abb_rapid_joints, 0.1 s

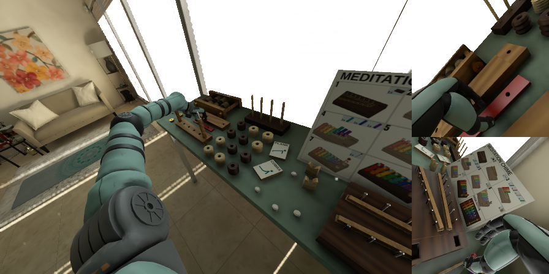R joints 65 105 -38 121 122 -62 21, 491 -299 950, 0 0 -100, 82 57 0, 35, tips 13 16 105, 18 63 105, 3 63 106. L joints 43 94 -46 56 142 -51 -25, 526 667 801, 0 0 -100, -100 0 0, 11, tips 13 -22 105, 13 -55 105, 5 -36 62. Torso joints 132. Base. Head 52 30. Camera 196 72 1247, 37 68 -63, 76 -62 -22
T_ROB_R: MoveAbsJ [65.0,105.0,-38.5,120.6,121.6,-62.1,21.1], vmax, fine, tool0;
T_ROB_R: g_MoveTo 34.7;
T_ROB_R: Set_thumb [12.7,15.8,104.7];
T_ROB_R: Set_index [17.8,63.0,105.2];
T_ROB_R: Set_middle [3.0,63.1,105.6];
T_ROB_L: MoveAbsJ [42.9,93.7,-46.1,55.6,141.9,-50.6,-25.2], vmax, fine, tool0;
T_ROB_L: g_MoveTo 10.9;
T_ROB_L: Set_thumb [12.6,-22.1,104.5];
T_ROB_L: Set_index [12.8,-55.2,104.8];
T_ROB_L: Set_middle [5.2,-36.2,62.1];
Set_torso [132.2];
Set_base [0.0,0.0,0.0];
Set_head [52.0,30.1];

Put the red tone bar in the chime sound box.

T_ROB_R: MoveAbsJ [65.0,104.9,-38.5,120.5,121.6,-62.2,21.2], vmax, fine, tool0;
T_ROB_R: Set_thumb [12.8,15.6,104.7];
T_ROB_R: Set_index [17.7,63.1,105.2];
T_ROB_R: Set_middle [3.0,63.2,105.5];
T_ROB_L: MoveAbsJ [44.5,92.5,-46.3,54.2,140.7,-51.4,-24.6], vmax, fine, tool0;
T_ROB_L: g_MoveTo 11.5;
T_ROB_L: Set_thumb [12.9,-22.8,104.4];
T_ROB_L: Set_index [12.8,-57.2,105.8];
T_ROB_L: Set_middle [5.2,-36.2,62.2];
Set_base [0.1,0.0,0.0];
